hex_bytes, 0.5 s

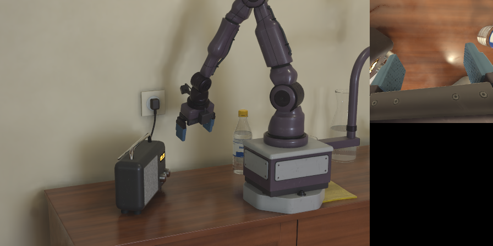R 26 496 1888, -11 92 37, 82 -13 56, 94. Camera 671, 0 24 97, 100 1 0

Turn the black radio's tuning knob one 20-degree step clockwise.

7A975C916C2E79C65E417
